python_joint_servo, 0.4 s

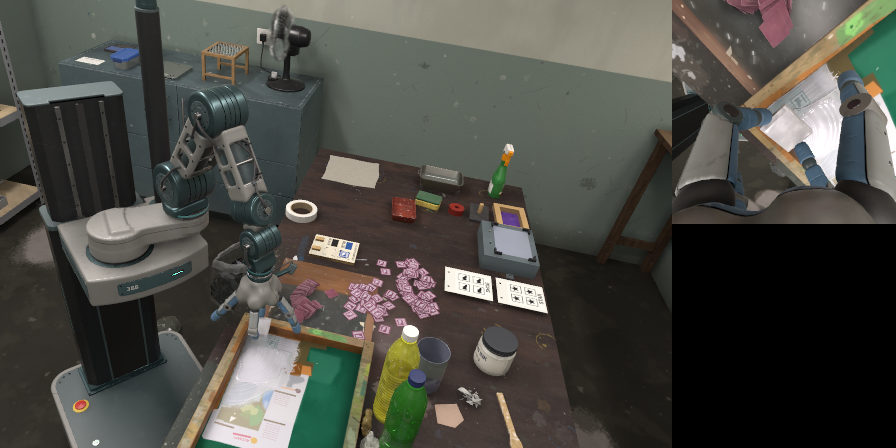R joints -80 69 23 135 0 22 54, 357 220 70, 0 0 -100, 74 -67 0, 50, tips 0 -35 157, 98 0 156, 0 35 157, -108 0 151. Torso joints 589. Camera 1109 -253 1006, -61 56 -57, 61 78 12
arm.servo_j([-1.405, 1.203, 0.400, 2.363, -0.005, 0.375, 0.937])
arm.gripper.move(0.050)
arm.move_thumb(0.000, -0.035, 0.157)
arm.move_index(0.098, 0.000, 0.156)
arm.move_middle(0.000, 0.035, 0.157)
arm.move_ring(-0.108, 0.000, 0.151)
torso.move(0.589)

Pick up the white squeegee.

arm.servo_j([-1.388, 1.238, 0.493, 2.395, 0.001, 0.254, 1.010])
arm.gripper.move(0.036)
arm.move_thumb(0.000, -0.025, 0.154)
arm.move_middle(0.000, 0.019, 0.152)
arm.move_ring(-0.107, 0.000, 0.151)
